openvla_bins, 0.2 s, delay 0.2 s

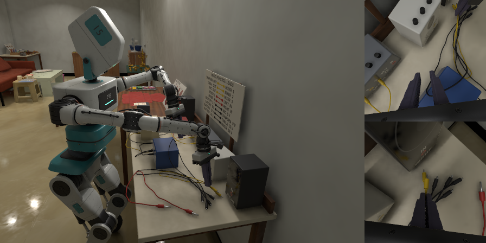R 121 289 1057, 13 97 22, -66 25 -71, 3. L -2 77 1266, 26 95 18, -50 29 -82, 23. Base. Camera 696, 4 -93 -36

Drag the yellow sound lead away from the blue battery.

128 128 126 129 131 129 0 128 128 128 128 128 128 46 128 128 128
